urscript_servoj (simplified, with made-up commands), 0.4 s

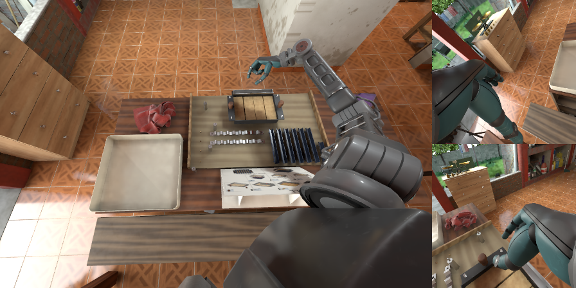R joints -17 56 30 72 109 -69 -20, 429 -605 1071, 11 67 -73, 99 -14 2, 22, tips 15 21 124, 16 73 125, 6 43 74, -10 40 66. L joints 1 66 37 121 72 -98 15, 422 476 1322, 0 0 -100, -100 0 0, 96, tips 15 12 123, 21 -106 124, 4 -106 125, -13 -107 122. Torso joints 600. Base. Head -50 68. Camera 196 -44 1658, 24 -29 -93, -77 -64 0
right: servoj([-0.2891, 0.9783, 0.5318, 1.2589, 1.8979, -1.2086, -0.3419])
right: rq_move(196)
right: set_thumb([0.015, 0.021, 0.124])
right: set_index([0.016, 0.073, 0.125])
right: set_middle([0.006, 0.043, 0.074])
right: set_ring([-0.010, 0.040, 0.066])
left: servoj([0.0215, 1.1450, 0.6397, 2.1032, 1.2603, -1.7175, 0.2550])
left: rq_move(0)
left: set_thumb([0.015, 0.012, 0.123])
left: set_index([0.021, -0.106, 0.124])
left: set_middle([0.004, -0.106, 0.125])
left: set_ring([-0.013, -0.107, 0.122])
set_torso([0.600])
set_base([0.000, 0.000, 0.0000])
set_head([-0.8739, 1.1866])

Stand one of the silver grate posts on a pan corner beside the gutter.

right: servoj([-0.1311, 0.9957, 0.2785, 1.3421, 1.7438, -1.0804, -0.4039])
right: rq_move(204)
right: set_thumb([0.015, 0.022, 0.125])
right: set_index([0.015, 0.072, 0.126])
right: set_middle([0.006, 0.043, 0.075])
set_base([0.000, 0.000, -0.0001])
